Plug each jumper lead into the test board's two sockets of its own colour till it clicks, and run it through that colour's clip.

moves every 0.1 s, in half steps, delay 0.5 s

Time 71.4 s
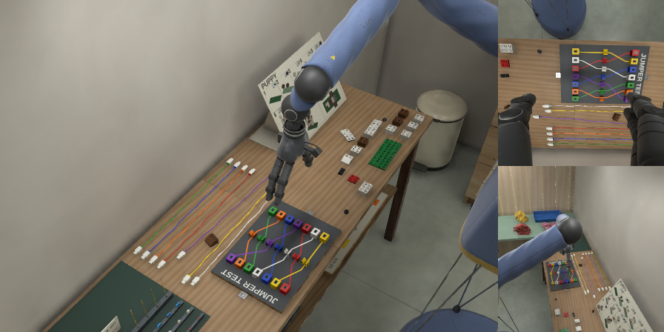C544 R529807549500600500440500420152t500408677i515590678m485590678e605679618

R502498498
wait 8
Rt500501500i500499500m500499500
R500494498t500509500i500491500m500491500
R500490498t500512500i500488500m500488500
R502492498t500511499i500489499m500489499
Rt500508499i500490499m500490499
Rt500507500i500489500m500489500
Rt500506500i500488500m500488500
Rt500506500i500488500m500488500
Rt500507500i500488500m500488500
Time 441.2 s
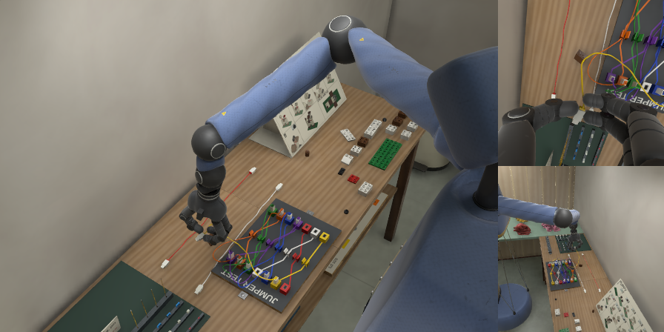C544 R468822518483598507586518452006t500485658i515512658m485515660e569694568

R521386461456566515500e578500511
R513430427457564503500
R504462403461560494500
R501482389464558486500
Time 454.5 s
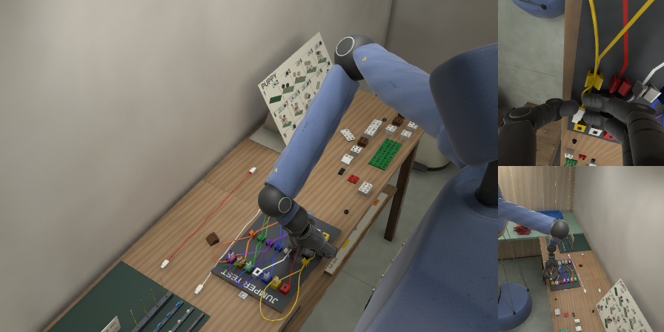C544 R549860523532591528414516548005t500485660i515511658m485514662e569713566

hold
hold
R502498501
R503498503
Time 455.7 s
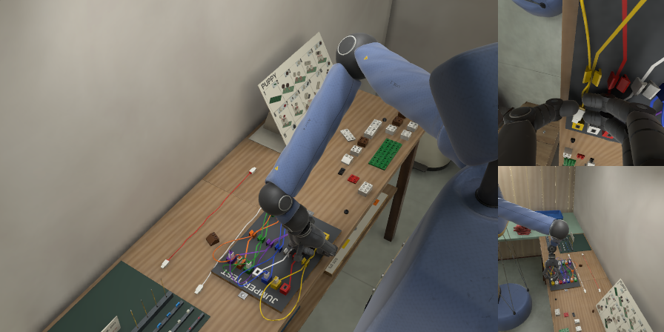C544 R549860525531591528413515547005t500485660i515511658m485514662e570713567

R510494493496496505500
R521490487491494509500t500505497m500494497
R525488487488496512500t500511493i500495497m500489494e575482529
R520488489487498514500t500517489i500490494m500484491
R510492493491498509500t500520487i500487493m500481489
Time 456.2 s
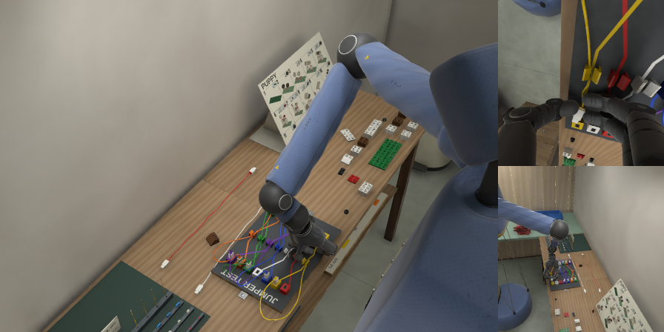C544 R549860525531591528413515547005t500485660i515511658m485514662e571713567

Rt500520486
Rt500520486m500478488
Rt500520486
R502496496i500495498
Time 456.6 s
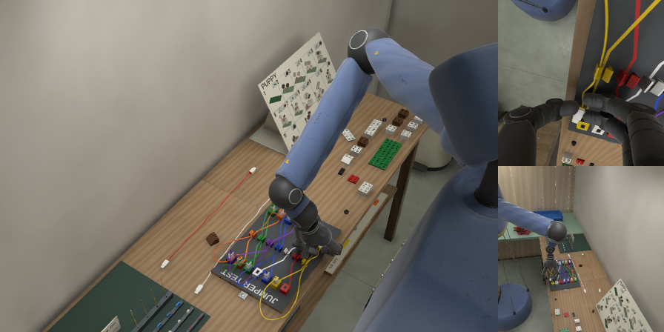C544 R553859524524594523411512544004t500485659i515510658m485514662e584710572

hold
hold
Rt500521485i500494497m500476487
R500496500498502510500e529484508
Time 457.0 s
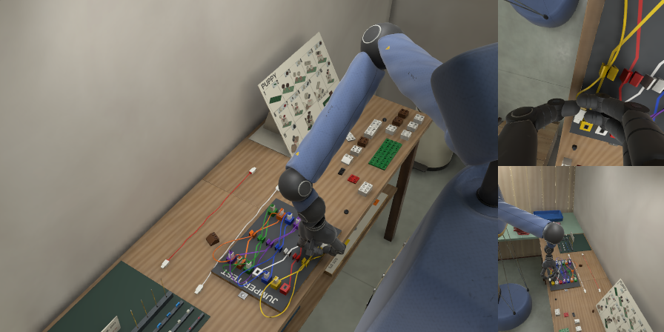C544 R553858523521595521410511543000t500487660i515503655m485516662e586709572

R499490502494506524500
R500484504491510535500e639480526
R505486504491512540500i500493495m500475486
R505486504493512541500
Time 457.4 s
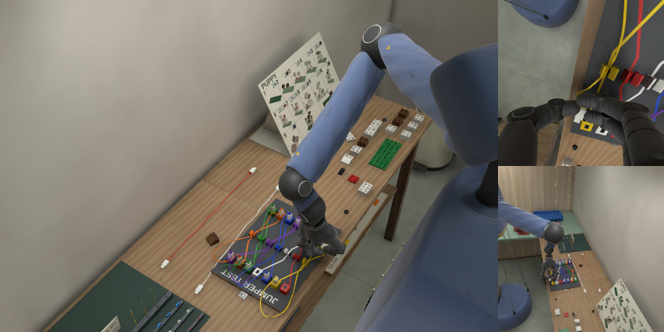C544 R554858523521595521410511543000t500488660i515503656m485516663e586709572

R500486504494512539500
R500486504494514539500
R502488505495516541500
R505490504494518543500
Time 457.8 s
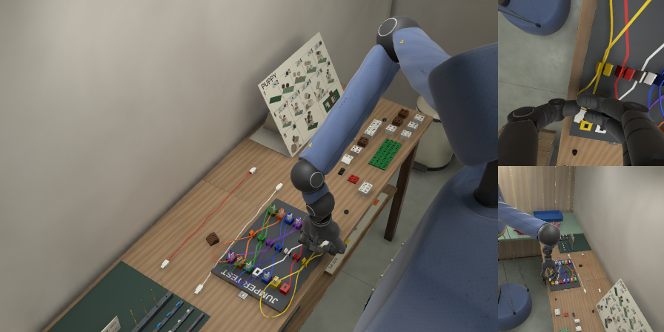C544 R553856524505599516412497547000t500488660i515503656m485516663e609705577

R506490507494520543500
R507488510493520545500e654520453
R507488510492520549500e636518451
R506490511488522552500
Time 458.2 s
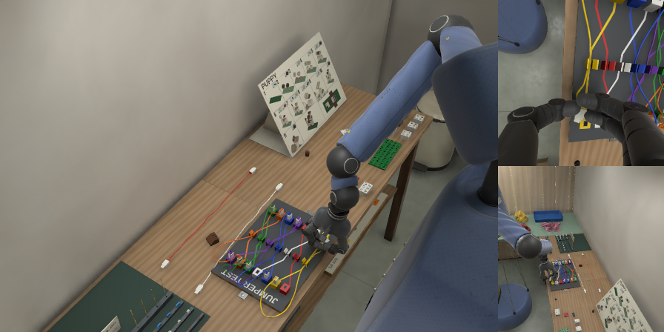C544 R552854525479597512421476556000t500488660i515503656m485516663e643709576

R508490512486522555500
R508490512485520559500
R507490514485524559500
R508490512486528555500
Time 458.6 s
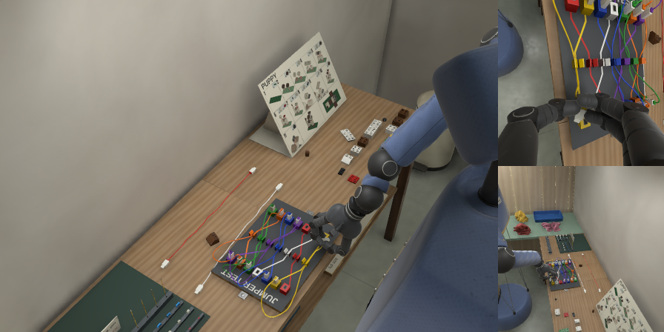C544 R553852527453587513440458568000t500488660i515503656m485516663e673713567

R507492510488530552500e477572492
R506496507493534545500
R507496505498540539500
R507498503500538535500
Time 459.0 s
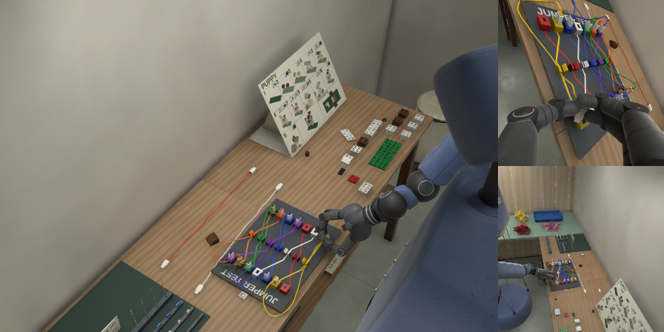C544 R553850529426565514471449581000t500488660i515503656m485516663e686720560

R507500503500530530500
R504500502499524528500
R502498501499522526500
R502500501500520524500e483576469
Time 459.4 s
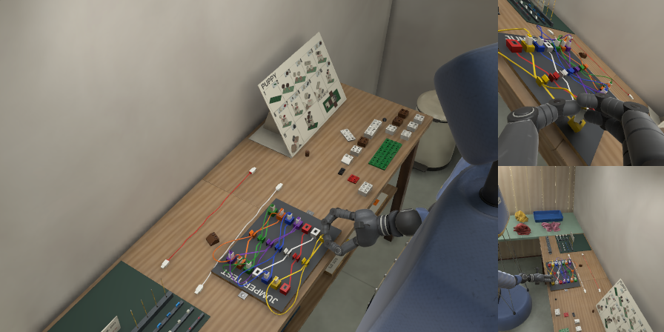C544 R554848533413540529507453588000t500488660i515502656m485516663e680737558

R502500501501518522500e508570458
R503500499502516516500e527562449
R504500502502514514500e535554446
R502502501502510510500e528540458
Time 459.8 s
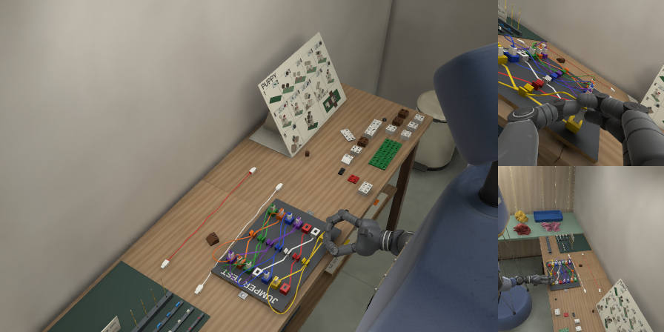C544 R555848534414522546534459584000t500488660i515502656m485516663e674754553

hold
hold
hold
R499496497
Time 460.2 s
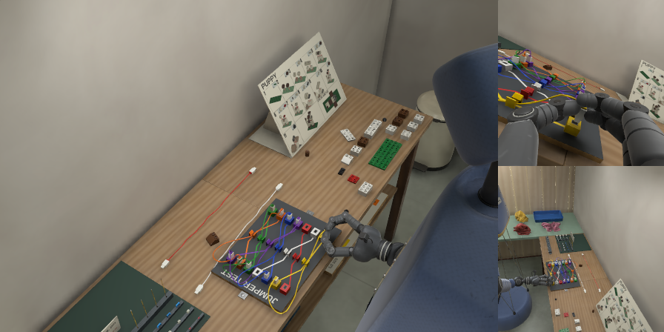C544 R555848536418510556550464579000t500488660i515502656m485516663e678767544

hold
hold
R500496496
hold
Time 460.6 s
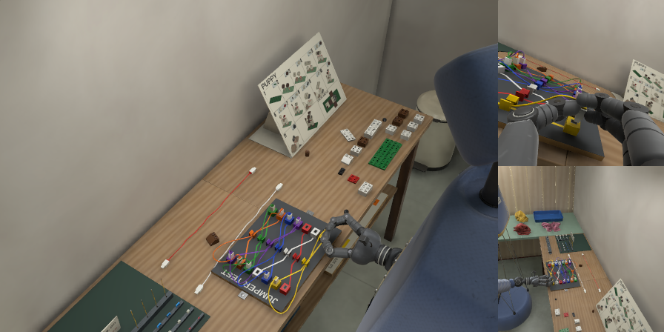C544 R556848536419507559553465577000t500488660i515502656m485516663e679769541

hold
hold
hold
hold
hold
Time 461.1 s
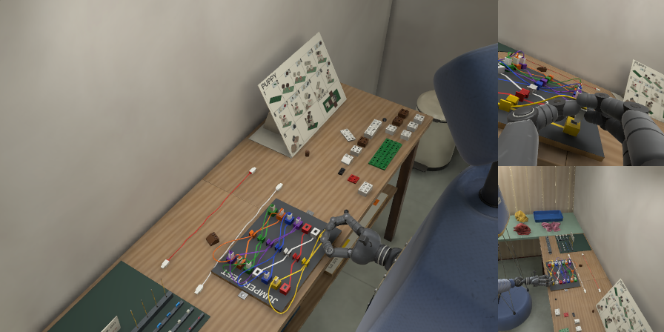C544 R556848536419507559553465577000t500488660i515502656m485516663e679769541

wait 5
R499498497502494501500e512492499
R497500497501490503500e518488499
R499500497501492503500
R500500496500496500500
hold
hold
hold
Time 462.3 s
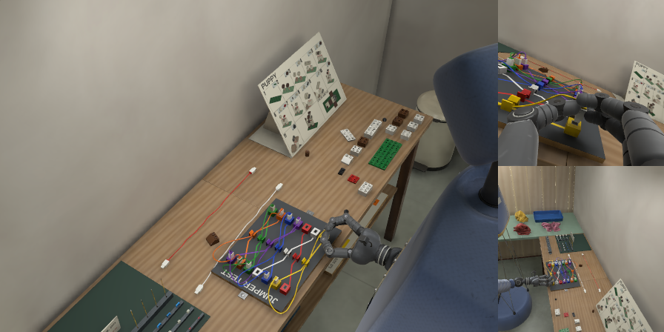C544 R555848536417506556551465579000t500488660i515502656m485516663e681768541

hold
hold
hold
hold
hold
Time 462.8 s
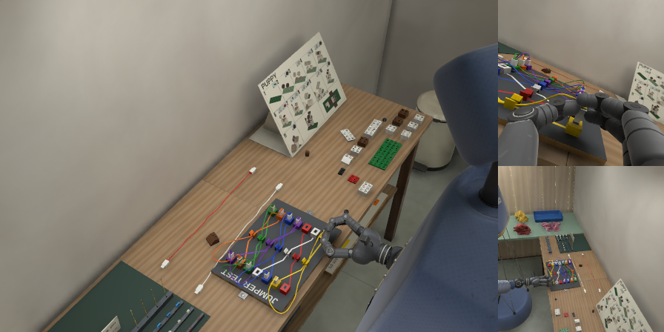C544 R555849535416506554549465580000t500488660i515502656m485516663e682768541

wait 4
Re509500495
R499502497
Re513504490
R498502499
R500502500e514502489
R498502499e516502488
R501502498e516504488
R501502498e514504489
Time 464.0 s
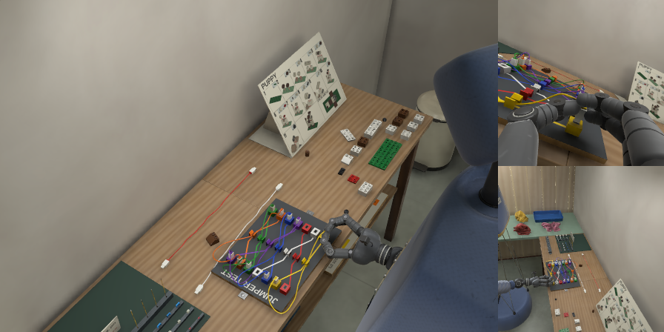C544 R555849535416506554549466580000t500488660i515502656m485516663e683769540

R501504498e512504488
R502506496e511504490
Re508504492
hold
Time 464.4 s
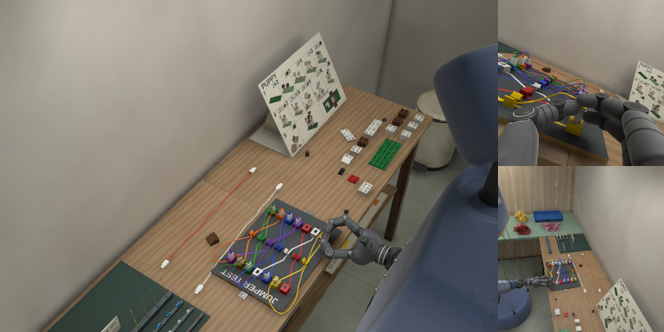C544 R555850536416506554549465580000t500489660i515503656m485514662e686770537

hold
hold
hold
hold
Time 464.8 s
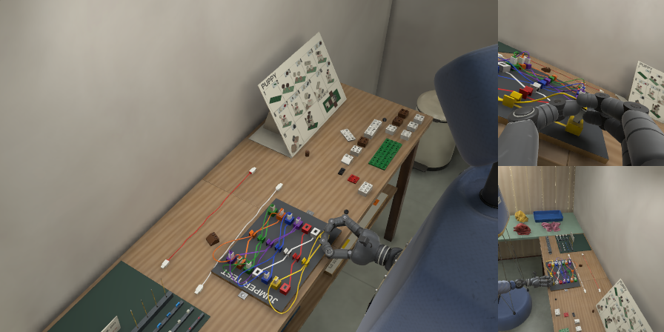C544 R555850536416506555549465580000t500489660i515503656m485514662e688770535

hold
hold
hold
hold
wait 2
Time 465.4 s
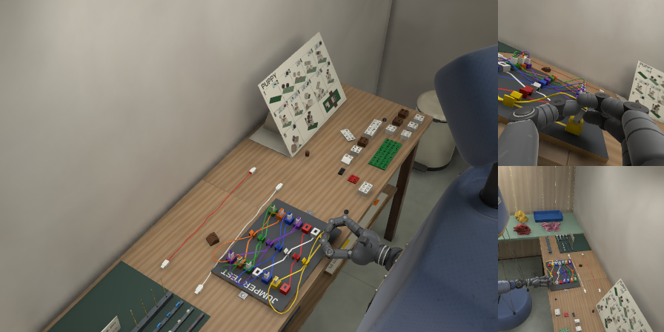C544 R555850536416506554549465580000t500489660i515503656m485514662e688770535

hold
R500500496
R502496496e512498492
R502490495e518498488
R502486495e519496491
R502488496
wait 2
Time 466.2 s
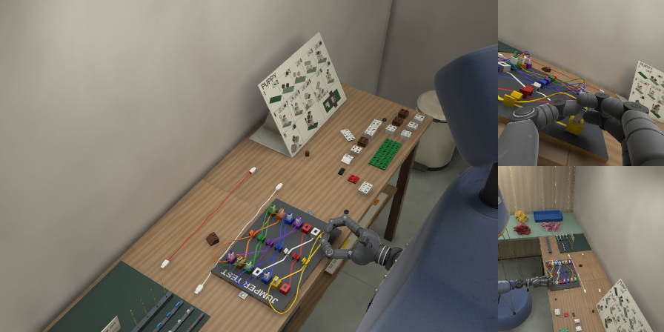C544 R555850536416507554549465580000t500489660i515503656m485514662e689770535

R501498498
hold
hold
R501498498
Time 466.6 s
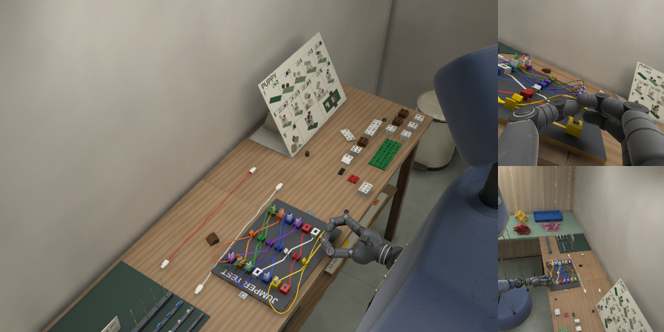C544 R555848535416506554549465580000t500489660i515503656m485514662e692770534

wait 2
R501498498502492495500
R501498498504484491500
R501498498505480489500
R501498498507478490500
R502498496506478492500
R501498498505482493500
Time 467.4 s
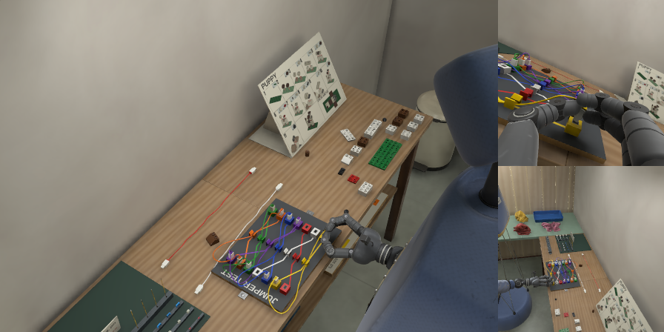C544 R555849535416507554549465580000t500489660i515503656m485514662e692768534

R501498498502488496500
hold
hold
hold
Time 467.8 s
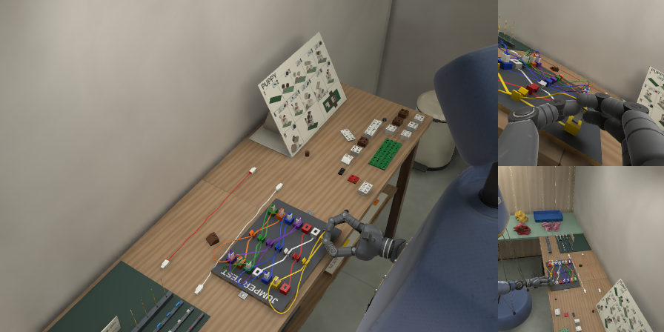C544 R555849535410511542534458584000t500489660i515503656m485514662e695759539

hold
hold
R499496497
R496496498
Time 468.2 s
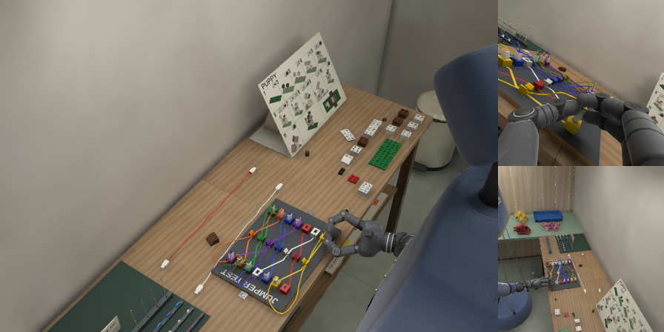C544 R555849535407513535527457586000t500489660i515503656m485514662e696756540

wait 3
R501498498
R501500498
R500502500
R498502499
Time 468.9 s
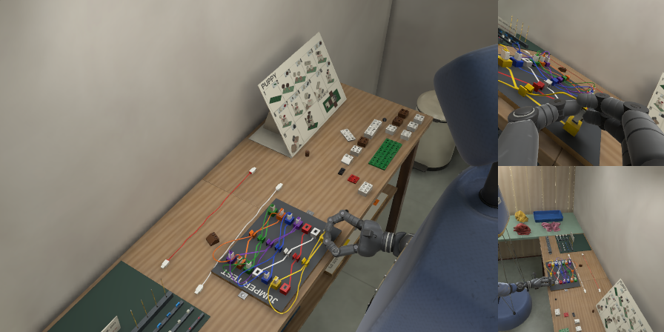C544 R555849535407513535527457586000t500489660i515503656m485514662e696756540

R498502499
R498502499
R499502497
R499502497
R501504498
hold
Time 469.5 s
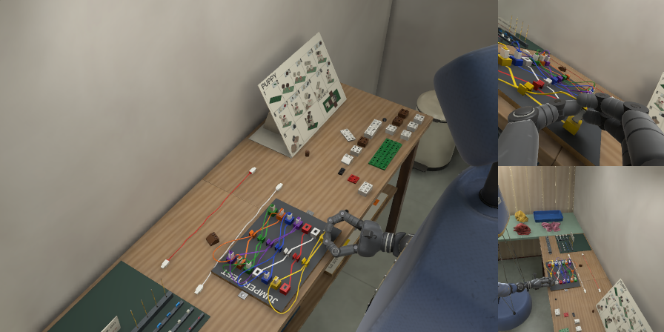C544 R555850536407513535527457586000t500489660i515503656m485514662e695757540

R502504496
hold
hold
R501504498501490498500
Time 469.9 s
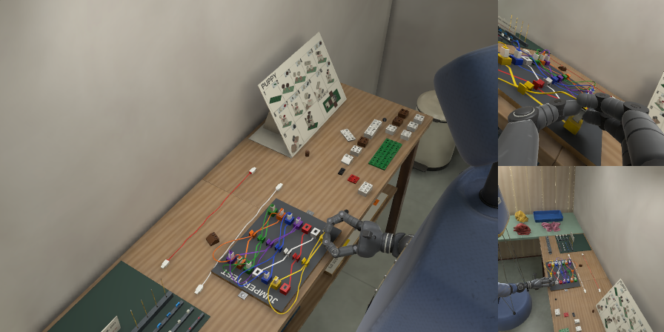C544 R555850536407512535527457586000t500489660i515503656m485514662e695757540

R503504499501482498500
R503508497500486500500
R503514497
R503516497
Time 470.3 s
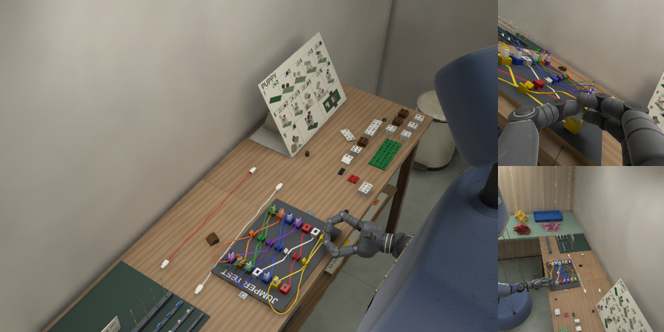C544 R555850536407512535527457586000t500489660i515503656m485514662e695757540

R503518497
R503518497
hold
hold
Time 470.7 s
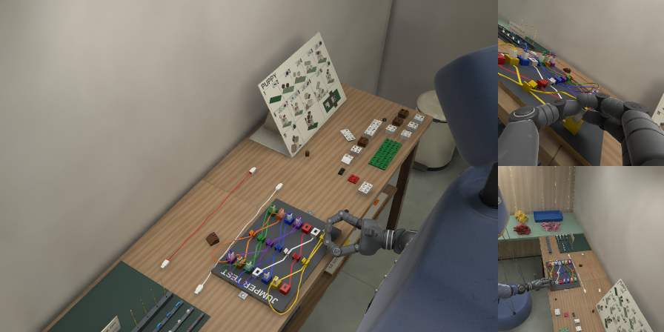C544 R555851535405512527520456588000t500489660i515503656m485514662e696754541

R502502496
R500498496i500493496m500480489
R500496496t500514489i500497498m500482491
Rt500502495i500506502m500493495
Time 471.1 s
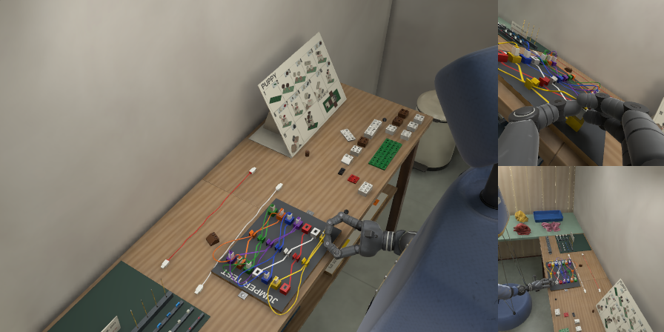C544 R555852535405512527520456588000t500490660i515503656m485514662e695755541

Rt500494498i500513504m500501498
Rt500493499i500514504m500502498
R500498496t500493500i500509503
Rt500497500
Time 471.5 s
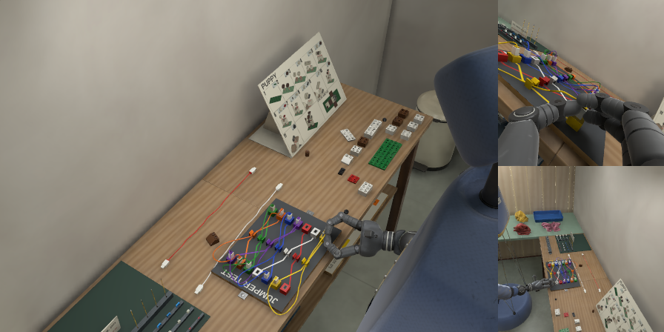C544 R555852535405513527519456588000t500490660i515503656m485514662e696755541

Rt500499500m500500498
Rt500498500i500503500m500502498
R501494498
hold
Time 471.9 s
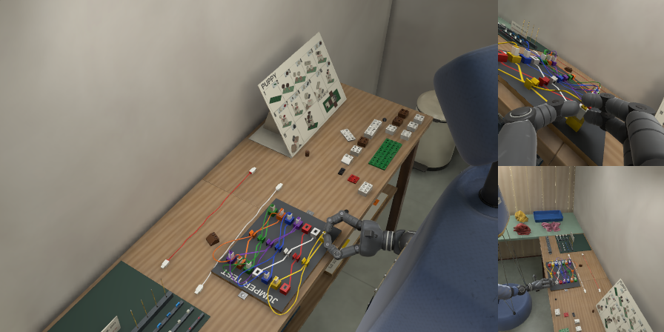C544 R555852535405513527519456588009t500484658i515514659m485517661e696755541

R502494496
hold
Rm500499500
Rm500499501
R501496498t500498500i500501500m500501501e496496505
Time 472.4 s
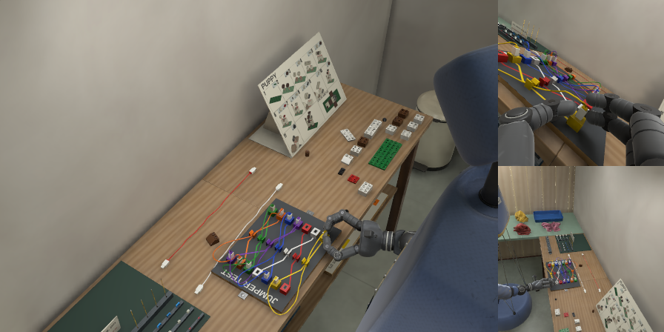C544 R555852535405512527519456588016t500480658i515518660m485519659e696754541

R511482496
R518462493t500499500
R512436497501500494500i500501500
R494420504499500487500
R462436521499498473500
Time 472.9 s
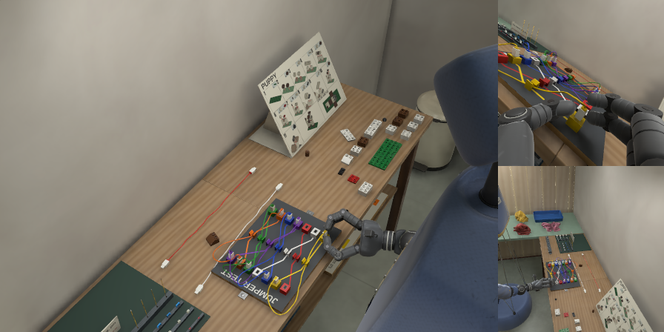C544 R555852535405512527519456588017t500480658i515519660m485519660e695754541

R435462533498496460500
R423474540499496453500
R435478539499496453500
R444482537500494456500e478454530
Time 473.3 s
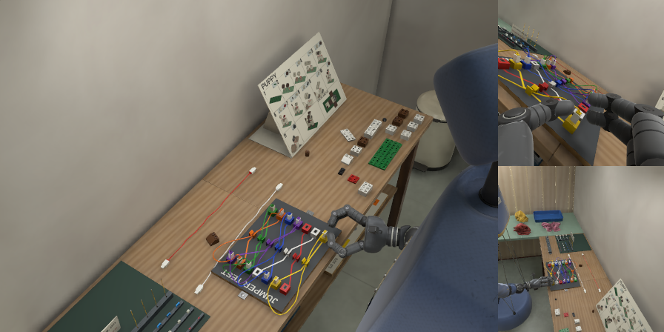C544 R557842535405516528518456588019t500478658i515520660m485520660e701742544

R449484536501492459500e469466530
R447486540501492459500e457478533
R457494547503488458500
R468502552506482457500
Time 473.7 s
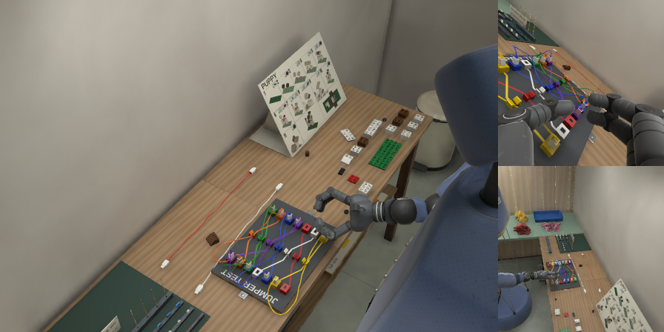C544 R544835542413542526504453588019t500479658i515520660m485520660e699730549

R472506553507480455500
R473508556507478455500
R473512565508468451500
R477518573511460446500
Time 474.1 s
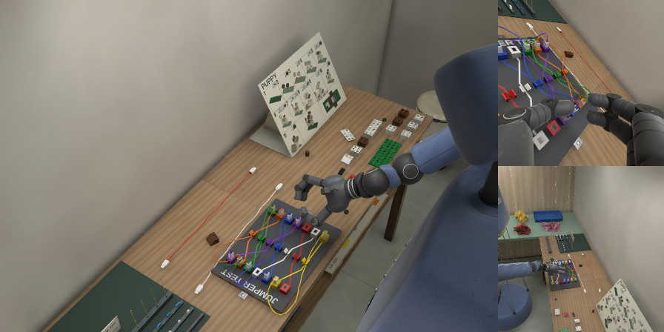C544 R533833551427565522486454588019t500479658i515520660m485520660e691726556

R477520577510454443500e354500547
R477522577505446443500
R477522577503440444500
R480530570500442450500
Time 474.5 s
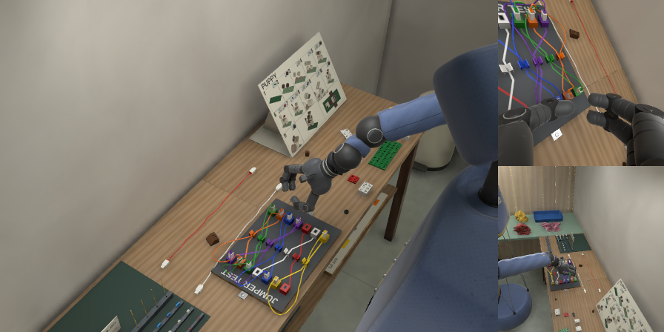C544 R528836563448583517458457580019t500479658i515520660m485520660e673727564

R480542559498448455500
R487556538497464468500
R494562513498482486500e428524494
R501550498
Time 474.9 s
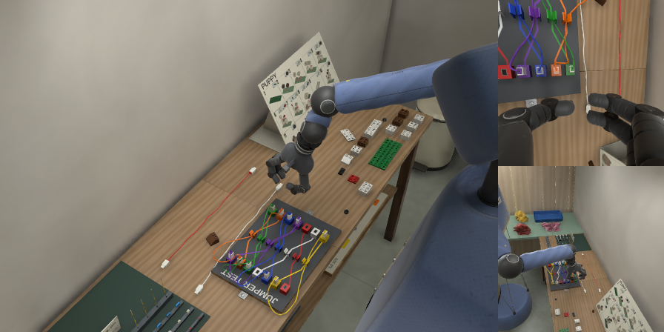C544 R524841581478597509419477554019t500479658i515520660m485520660e643726573

hold
hold
hold
R500500496
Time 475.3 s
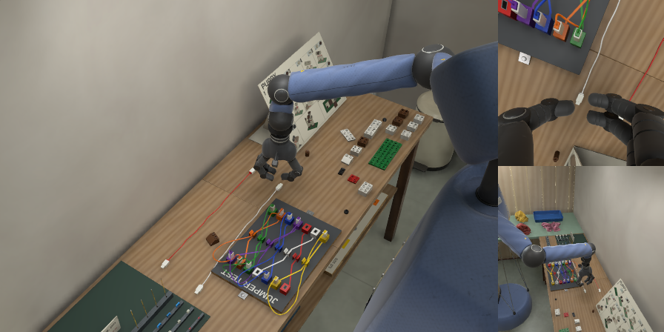C544 R521851593502600504403501525019t500479658i515520660m485520660e619729573

hold
R502500496
R502500496
hold
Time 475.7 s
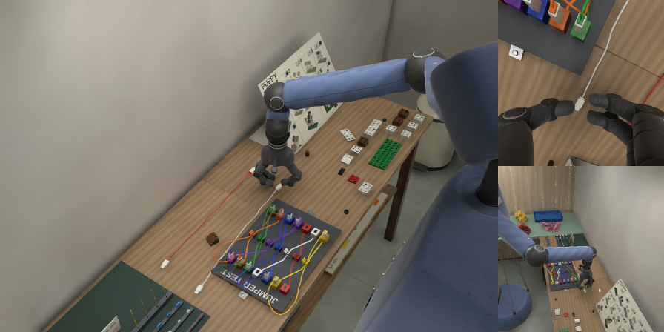C544 R521856593503600504403502524019t500479658i515520660m485520660e618730573

hold
R500500496
R500516496
R499532497
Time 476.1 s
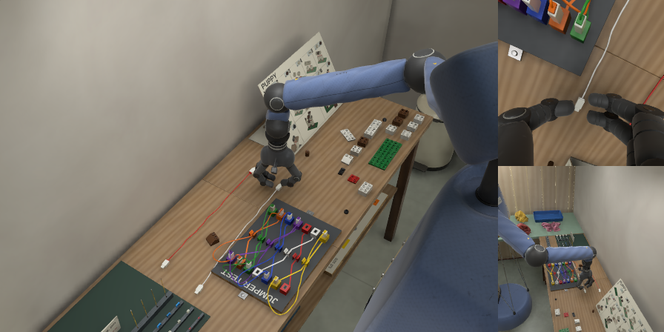C544 R521857592503600504403502524019t500479658i515520660m485520660e619730573

R499532497
R499524497
R501518498
R502516496
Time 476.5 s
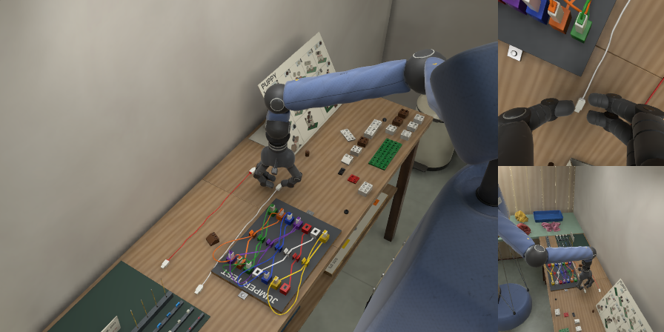C544 R521858592502600504403502524019t500479658i515520660m485520660e618731573

R503508497
R503506497501500498500
Ri500501502
hold
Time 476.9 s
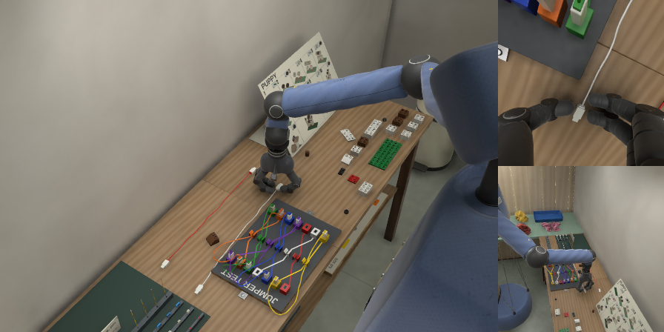C544 R521865592503600504403502524019t500479658i515520660m485520660e617735572

Ri500502503m500500501
R503508497t500499501
R504510495t500503501i500498503m500497501
Rt500504501i500497502m500496501
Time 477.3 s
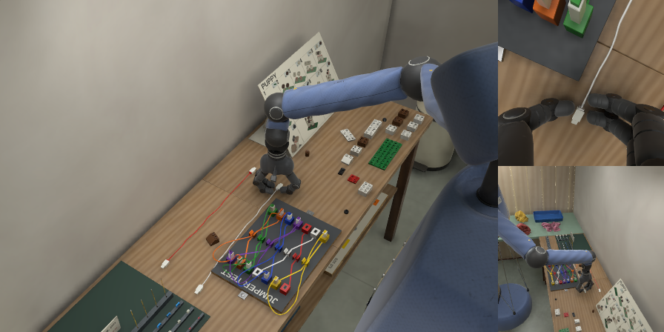C544 R521865592502600504403501524018t500479658i515519658m485520659e616735572

R506510496m500495501
Rt500504500i500497501m500495500
Ri500497501m500496500
R506510496t500503500
Rt500498501i500497502m500501501
Rt500499500i500501501m500499500
